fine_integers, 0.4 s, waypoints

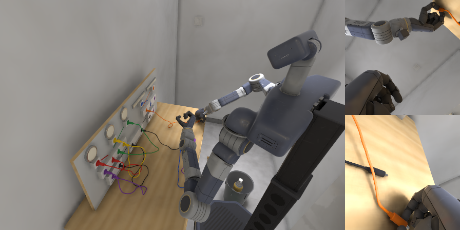R 559 -196 -4, 0 -14 -99, 100 0 0, 0, tips 18 35 105, 19 57 107, 7 44 72, -10 40 63, -21 39 57. L 495 82 231, 98 -11 19, 12 99 0, 11, tips 17 -28 106, 17 -66 108, 6 -43 74, -10 -40 66, -22 -39 60. Base. Camera -124 721 878, 59 -54 -59, -66 -75 2
55860,-19617,-353,21476,21515,-1461,44,1777,3485,10516,1858,5702,10677,661,4358,7175,-987,4012,6347,-2102,3942,5738,49481,8244,23125,814,13785,-963,1129,1715,-2818,10620,1741,-6564,10755,633,-4330,7390,-996,-4019,6580,-2170,-3892,5956,0,0,0

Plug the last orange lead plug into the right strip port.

56018,-18344,2950,20575,22345,-1417,23,1877,4486,10116,2059,4700,10194,665,4363,6711,-980,4005,5906,-2081,3943,5446,49474,8249,23149,815,13785,-964,1147,1703,-2797,10629,1698,-6572,10755,630,-4332,7403,-1000,-4023,6521,-2129,-3890,5884,14,15,2
